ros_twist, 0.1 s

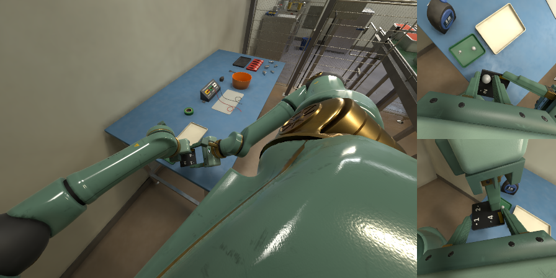R 345 -247 105, 69 42 -59, 70 -58 41, 70. L 389 -226 115, 22 -36 -90, -64 -75 14, 28. Camera 90 -58 605, 41 -48 -78, -75 -66 0

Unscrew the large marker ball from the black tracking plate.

right_twist: {linear: {x: 0.000, y: 0.000, z: 0.000}, angular: {x: 0.00, y: 0.00, z: 0.00}}
right_gripper: {position: 0.060}
left_twist: {linear: {x: 0.003, y: -0.004, z: 0.005}, angular: {x: 0.50, y: -0.79, z: -1.94}}
left_gripper: {position: 0.028}
